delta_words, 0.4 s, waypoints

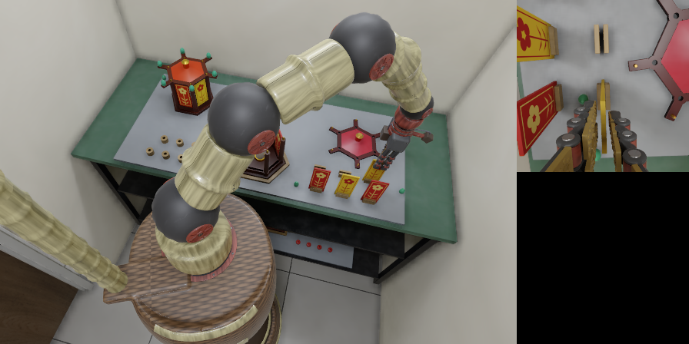R 433 898 613, 0 100 0, 23 0 97, 13. Base. Camera 1039, 1 84 54, 100 -2 0

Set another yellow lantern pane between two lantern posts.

R right 0 tipaway 0 close 13 B500500500
